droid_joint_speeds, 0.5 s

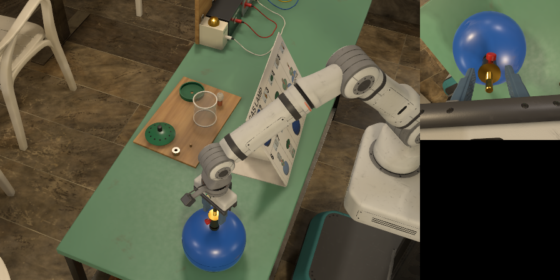R joints -46 38 83 0 59 160, 486 442 192, 0 0 -100, 91 -41 0, 46. Torso joints 493. Base. Camera 227 1174 1414, 23 -60 -76, -93 -37 1

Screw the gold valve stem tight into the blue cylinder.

[0.00, 0.00, 0.00, -0.01, 0.01, -1.97, 0.58, 0.000, 0.000, 0.000, 0.000]
